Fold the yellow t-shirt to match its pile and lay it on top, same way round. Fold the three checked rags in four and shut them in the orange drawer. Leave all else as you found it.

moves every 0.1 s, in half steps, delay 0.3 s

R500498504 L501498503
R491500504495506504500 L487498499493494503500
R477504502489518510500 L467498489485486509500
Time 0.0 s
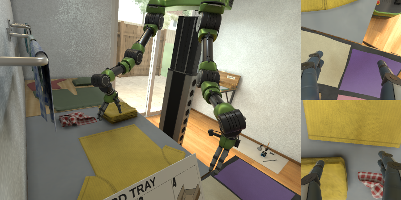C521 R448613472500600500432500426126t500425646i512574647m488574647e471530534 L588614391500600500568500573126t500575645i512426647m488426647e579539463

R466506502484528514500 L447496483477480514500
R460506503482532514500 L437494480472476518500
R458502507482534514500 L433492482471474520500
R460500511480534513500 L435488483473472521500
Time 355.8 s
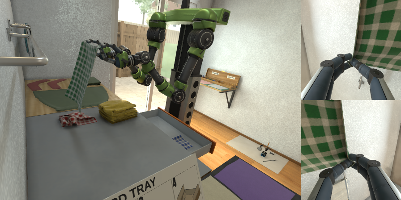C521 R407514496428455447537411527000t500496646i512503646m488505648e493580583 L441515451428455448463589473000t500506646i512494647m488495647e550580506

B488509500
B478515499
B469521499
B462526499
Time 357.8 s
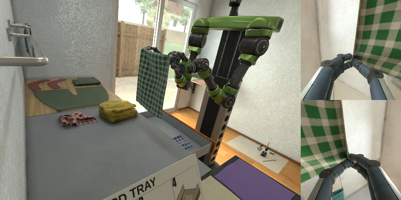C521 R495514500428455448537411526000t500496646i512503646m488505648e582580587 L528514454428454448463589474000t500506646i512494647m488495647e638580509

hold
hold
hold
hold
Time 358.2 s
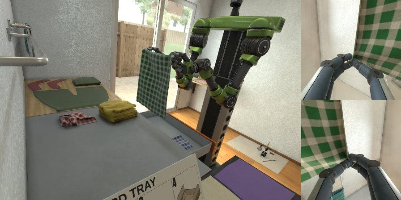C521 R494515500427455448537411526000t500496646i512503646m488505648e582580587 L527515454427455448463589474000t500506646i512494647m488495647e638580509

hold
hold
hold
hold
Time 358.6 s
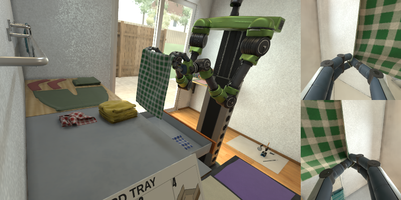C521 R496514501428455448537411526000t500496646i512503646m488505648e582580587 L529514455427454448463589474000t500506646i512494647m488495647e638580509

hold
R503498502 L503498502
hold
hold
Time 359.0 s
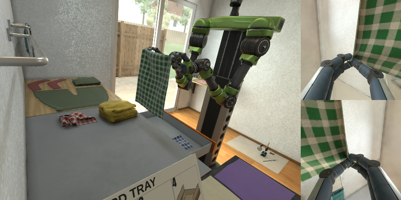C521 R495514501428455448537411526000t500496646i512503646m488505648e582580587 L528515454427455448463589474000t500506646i512494647m488495647e638580509

hold
R507510504501500498500 L508510503501500498500
R515522507503500495500 L515522507503500495500
R518530509504500493500 L521530508504500493500
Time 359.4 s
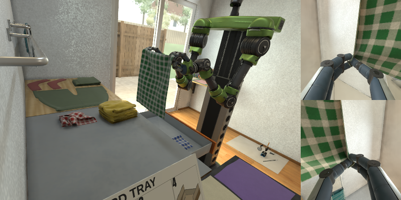C521 R495514500428455448537411526000t500496646i512503646m488505648e582580587 L528515455427455448463589474000t500506646i512494647m488495647e638580509

R521532508504500493500 L521532511504500493500
R521534508504500493500 L521534508506498494500
R519534507506500494500 L518534509506498494500
R518534509507498493500 L519534507507498493500
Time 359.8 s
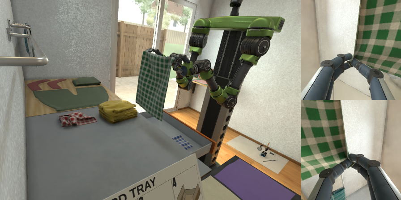C521 R497518501426457447535410525000t500496646i512503646m488505647e584580589 L530518455426457448465590475000t500506646i512494647m488495647e642580510

R518534509507498493500 L520534510505500492500
R520534510505500492500 L520534510505500492500
R520534510504500493500 L520534510504500493500
R520534510504500493500 L521532508504500493500
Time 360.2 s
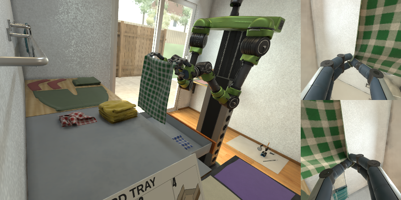C521 R500524502425462446531407522000t500496646i512503646m488505647e587581593 L533524457425462446469593478000t500506646i512495647m488495647e646581512

R518534509504500493500 L521534508504498493500
R518534509504500493500 L520534510504498493500
R518534509504500493500 L518534509506498494500
R518534509507500493500 L518534509507500493500
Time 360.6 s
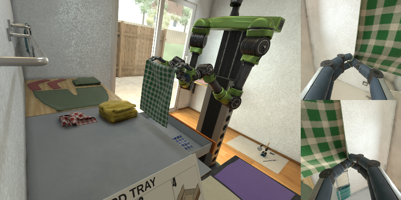C521 R503530504424467444527406519000t500496646i512503646m488505647e590582597 L536530458423467445473594481000t500506646i512495647m488495647e651582513

R518534509507500493500 L520534510507500493500
R519532507505498492500 L520534510505500492500
R519534507504498493500 L520534510504500493500
R521534508504500493500 L521532508504500493500
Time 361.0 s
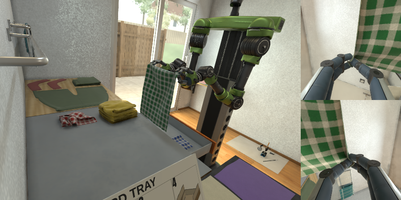C521 R506536505422472444523404516000t500496646i512503646m488505647e592582600 L539536459423472443477596484000t500506646i512495647m488495647e656582515

R518532509504500493500 L518532509504500493500
R515522507 L513522506
hold
R503502502
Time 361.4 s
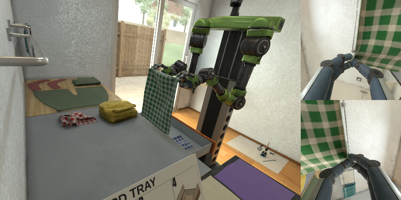C521 R509542506422477442519403514000t500496645i512503646m488505647e595583604 L542542461421477443481597486000t500506646i512495647m488495647e660583516

hold
hold
hold
hold
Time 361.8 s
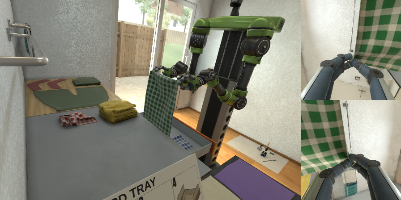C521 R510545506421479442517402513000t500496645i512503646m488505647e595583605 L543545461421479442483598487000t500506646i512495647m488495647e662583517

hold
hold
hold
hold
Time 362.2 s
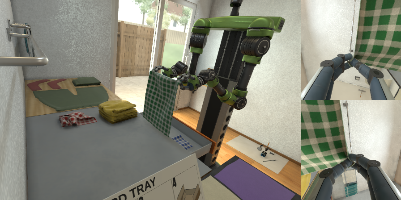C521 R510545506421479442517402513000t500496645i512503646m488505647e595583605 L543545461421479442483598487000t500506646i512495647m488495647e662583517

hold
hold
hold
hold
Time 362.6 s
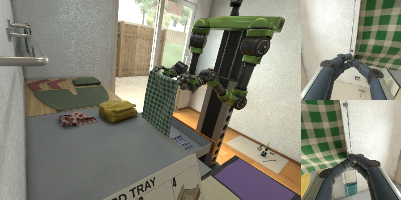C521 R510545506421479442517402513000t500496645i512503646m488505647e595583605 L543545461421479442483598487000t500506646i512495647m488495647e662583517

hold
hold
hold
hold
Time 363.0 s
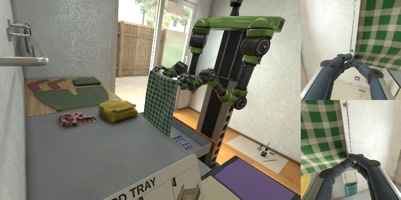C521 R510545506421479442517402513000t500496645i512503646m488505647e595583605 L543545461421479442483598487000t500506646i512495647m488495647e662583517

hold
hold
hold
R496510500503500499500 L498510499501498498500
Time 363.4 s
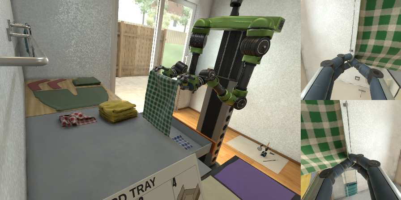C521 R510545506421479442517402513000t500496645i512503646m488505647e595583605 L543545461421479442483598487000t500506646i512495647m488495647e662583517

R490520496504500498500 L494520494502498497500
R487528494505500496500 L491528492505498496500
R486532491503500495500 L488530490505500496500
R481532488504500493500 L482530487506500494500
R476530482505500492500 L476530482505500492500
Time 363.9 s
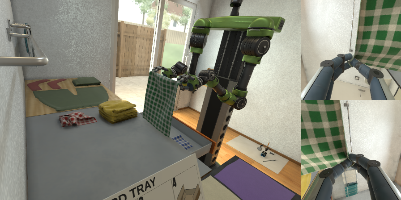C521 R509547506421480442516402512000t500496645i512503646m488505647e595583604 L542547461421480442484598488000t500506646i512495647m488495647e661583516

R472530480508500491500 L473530479506500490500
R469530478508500491500 L470530476506500490500
R469530478509500489500 L472532477509500489500
R471532479507500488500 L472530477509500489500
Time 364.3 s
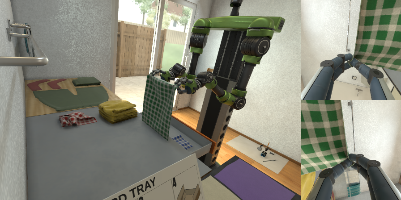C521 R505552503420485441512401509000t500496645i512503646m488505647e593583601 L539552458421485441488599491000t500506646i512495647m488496647e658583515

R471532479507500488500 L472532480509500489500
R472534480509500489500 L472532477507500488500
R471532479509500489500 L472532477507500488500
R471534479509500489500 L472532477507500488500
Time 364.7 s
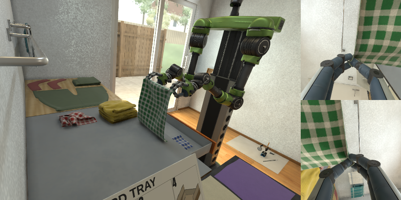C521 R500558499420493441506400504000t500496645i512503646m488504647e590582596 L533558454420493441494600496000t500506646i512495647m488496647e652582513

R471532479507500488500 L471534479509500489500
R471532479507500488500 L471532479509500489500
R471532479509500489500 L471534479509500489500
R471534479509500489500 L472532477507500488500
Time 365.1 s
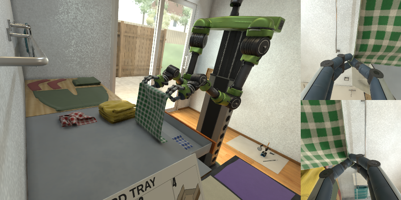C521 R494564495420501441500400499000t500496645i512503646m488504647e586581592 L528564450420501440501600500000t500506646i512495647m488496647e646581511

R471532479509500489500 L472532477507500488500
R471532479507500488500 L472532477509500486500
R471532479509500486500 L471532479510500488500
R471532479509500486500 L471532479509500489500
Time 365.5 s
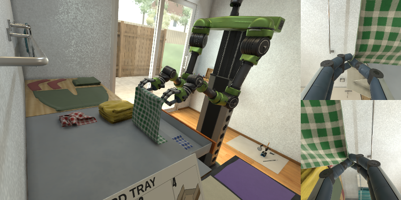C521 R489570492420509441493400494000t500496645i512503646m488504647e581580587 L523570446420508441507600505000t500506646i512495647m488496647e640580508

R471532479509500489500 L472532477507500488500
R471532479509500489500 L472534477507500488500
R471532479509500489500 L472532477507500488500
R471532479507500488500 L472532477509498489500
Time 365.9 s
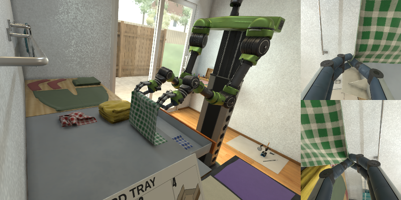C521 R484576488421517441486401490000t500496645i512503646m488504647e577577582 L517576443421517441514599510000t500506646i512495647m488496647e634578505

R471532479507500488500 L472532477509500489500
R471532479509500489500 L472532477509500489500
R471532479509500489500 L471532479507500488500
R471532479509500489500 L471532479509500486500
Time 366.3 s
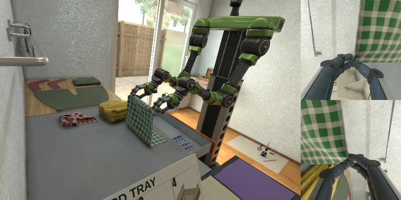C521 R479582484422525442480403485000t500496645i512503646m488504647e572575576 L512582439422525442520597515000t500506646i512495647m488496647e627575502

R471532479509500486500 L472532477507500488500
R471532479509500486500 L472532477509500489500
R469532478507500488500 L472532477509500489500
R471532479509500489500 L472532477509500489500
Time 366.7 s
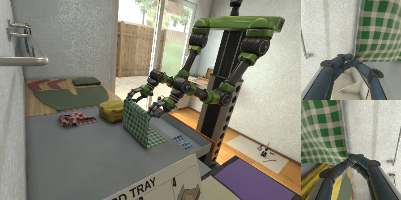C521 R474588480424533444474405480000t500496645i512503646m488504647e566571571 L507588435424533444527594519000t500506646i512495647m488496646e620571498

R471532479509500489500 L472532477507500488500
R472532480509500489500 L471532479507500488500
R474530481507500488500 L476530482507500488500
R478528486506500490500 L479528484509500489500
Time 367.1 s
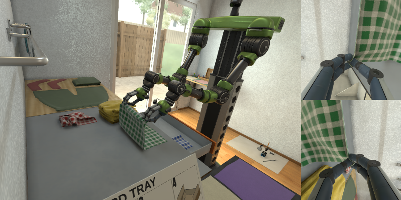C521 R468594476426541446467409476000t500496645i512503646m488504647e560566565 L502594431427540445532591524000t500506646i512495647m488496646e614567494

R481524488506500490500 L482526487509500489500
R486524491508500491500 L486524489508500491500
R498524499508500491500 L499522497505500492500
R511524509507500493500 L512524507505500492500
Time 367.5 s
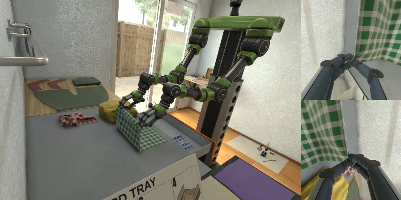C521 R464600473429547448462412472000t500496645i512503646m488504647e555560561 L497600428429548447538588528000t500506646i512495647m488496646e607561490

R520524517505500492500 L523524517505500492500
R525522520504500493500 L528524520505500492500
R528522523504500493500 L529522521504500493500
R532524525504500493500 L531522522503500495500
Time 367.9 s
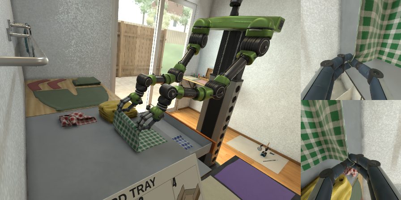C521 R463605472432553450458415468000t500496645i512503646m488504647e553558559 L497604427432553449543585531000t500506646i512495647m488496646e605559489

R532524525503500495500 L534524524503500495500
R533524526503500495500 L533526526505500496500
R535526527505500496500 L535524527505500496500
R535524527505500496500 L535524527503500495500
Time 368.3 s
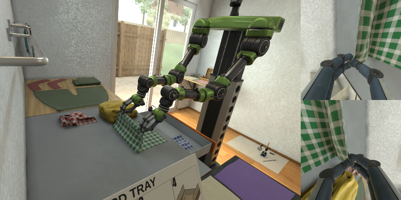C521 R468609476434557451454418466000t500496645i512503646m488504647e556561562 L501609431434557451546582533000t500506646i512495647m488496646e609562491

R535526527503500495500 L536524525503500495500
R533524526503500495500 L534524524503500495500
R533524526503500495500 L534526524503500495500
R533524526503500495500 L533524526503500495500
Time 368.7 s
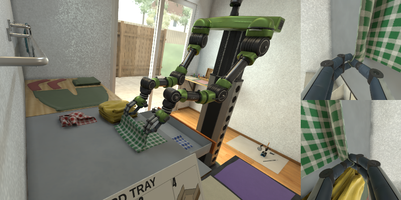C521 R474613480436560452452420464000t500496645i512503646m488504647e560565565 L507613435436560452548580535000t500506646i512495647m488496646e613566494

R533522526503500495500 L534524524503500495500
R532522525503500495500 L533520523503500495500
R530518524503500495500 L533520523503500495500
R530520524505500496500 L531518522503500495500
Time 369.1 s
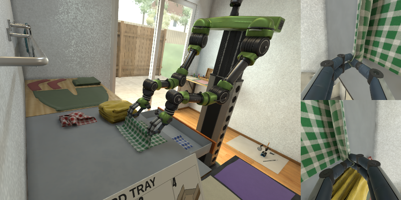C521 R479618484437563453450422463000t500496645i512503646m488504647e563569569 L512618439437563453550578537000t500506646i512495647m488496646e618569496

R530518524505500496500 L533520523503500495500
R532520525 L531518522503500495500
R532520525503500495500 L531518522503500495500
R528518523503500495500 L529518521
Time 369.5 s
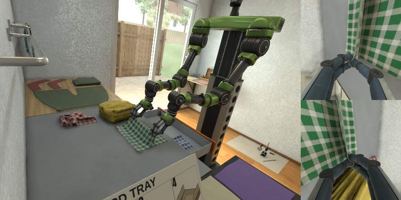C521 R484621488439565455448424461000t500496645i512503646m488504647e567571572 L518621443439565455553576539000t500506646i512495647m488496646e621572498

R520512517 L521512516502500497500
R511504509
hold
hold
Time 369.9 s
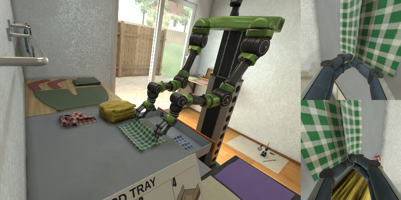C521 R489625492441568456446427459000t500496645i512503646m488504647e569573575 L523625446441568456555574540000t500506646i512495647m488496646e625574500

hold
R506502506 L507502504
R510506511 L511504509
R515510514501500498500 L516508512503498499500
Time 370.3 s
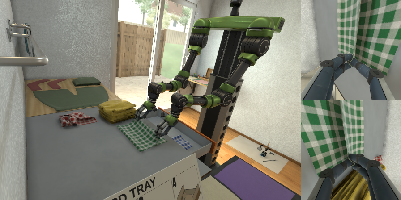C521 R490625492441568456445427459000t500496645i512503646m488504647e570574575 L523625447442568456555573540000t500506646i512495647m488496646e625574500

R515510514 L515508514
R515510514501500498500 L515510514
R514510516501500498500 L515510514501500498500
R517510515 L518510513
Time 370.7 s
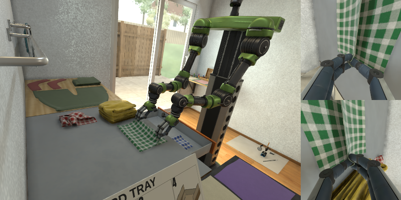C521 R492627494442569457445427459000t500496645i512503646m488504647e571574576 L525626449442569457555572541000t500506646i512495647m488496646e627575501

R518508516501500498500 L519508514501500498500
R519506514502500497500 L521508516501500498500
R519506514 L519506514
R514504511 L514504509501500498500
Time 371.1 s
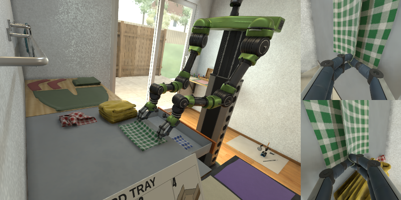C521 R494629496442569457444428459000t500496645i512503646m488504647e573576579 L528628451443570457556572542000t500506646i512495647m488496646e629576502

R507502507 L508502505
hold
hold
hold
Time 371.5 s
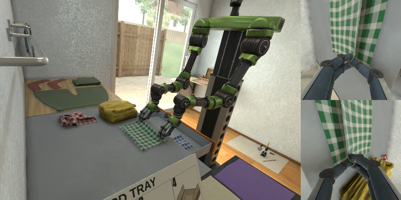C521 R497630498443571458443429458000t500496645i512503646m488504647e574576580 L530629452443570458556571542000t500506646i512495647m488496646e631577503

Rt500531479i500476486m500475485 Lt500468478i500525485
Rt500521486i500485491m500484490 Lt500478486i500516491m500515491
Rt500500497i500503498m500502497 Lt500498496i500499497m500497498
Rt500485500i500515500m500514499 Lt500513499i500486499m500485500
Rt500481501i500517501m500516500 Lt500516500i500484500m500483501
Rt500480502i500517501m500517501 Lt500517502i500485501m500483502
Rt500491501i500508501m500508501 Lt500508501i500493501m500492501
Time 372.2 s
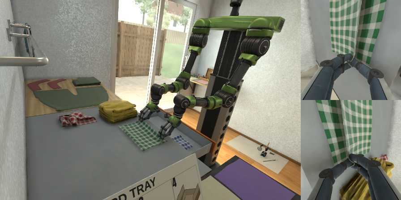C521 R497630498443571458443429458000t500496644i512505645m488506646e574576580 L530630453443571458556571542000t500506644i512493646m488495645e631577503

Rt500499500i500502500m500502500 Lt500502500m500498500
Rm500499500 Lt500499500i500501500m500501500
hold
hold
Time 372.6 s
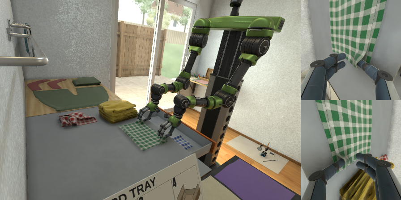C521 R497630498443571458443429458027t500478645i512521647m488521646e574576580 L530630452443571458556571542026t500522645i512479646m488479647e631577503

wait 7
R511494509 L512494507
R521488516499502502500 L521490516499502502500
R529486521 L528486523
R533484523 L528482523
R528480520 L526480519
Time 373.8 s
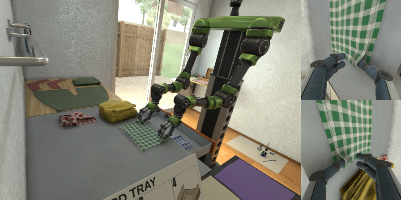C521 R498629499443570458443429458025t500479645i512521647m488520646e575577581 L531629453443571458556571542024t500521645i512480646m488480647e633577504

R523476517 L521476516
R518474513501500498500 L518474513501500498500
R516472512 L516472512
R516472512 L516472512501500498500
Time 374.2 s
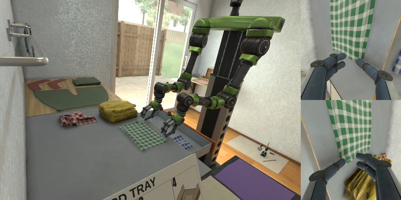C521 R502626502442570458443429459025t500479645i512521647m488520646e579579585 L536626457442570458556571542024t500521645i512480646m488480647e637579507

R516472512503500499500 L518472513501500498500
R516472512504500498500 L518472513502500497500
R516472512 L516474512
R511480509 L512480507
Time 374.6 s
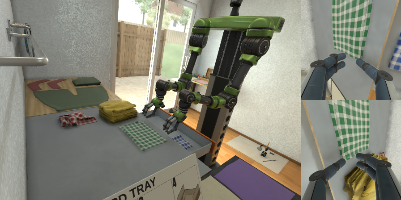C521 R505622504443571458443429458025t500479645i512521647m488520646e581579587 L538622459443571458557571542024t500521645i512480646m488480647e639580508

hold
hold
hold
hold
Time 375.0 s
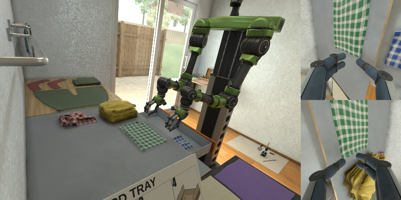C521 R507618505444572459442431457025t500479645i512521647m488520646e581580587 L540618460444572459558570543024t500521645i512480646m488480647e640580508

R500498493495510492500t500491500i500508500m500509500 L505498503508490503500t500509500i500491500m500491500
R495496485493520484500t500485500i500515500m500515500 L510496506515482502500t500515500i500485500m500485500
R492494479491528480500 L514494509521474504500t500514500
R489494476491530478500 L515494507523472505500
R489494476491530478500 L516494508523472505500i500496500
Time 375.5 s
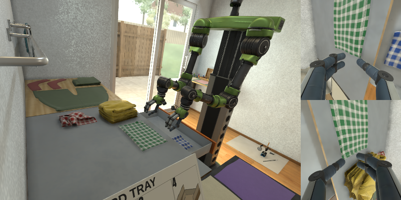C521 R506618505445573461438432461037t500472646i512526647m488527647e580579586 L541618460445573459555568547037t500528645i512474646m488474647e640580508

R489492476489530476500 L516494508523472505500
R491492478489530476500t500499500 L515494510523472505500
R491492478489530476500 L515494510523472505500
R491494478491530478500 L516496508523470505500
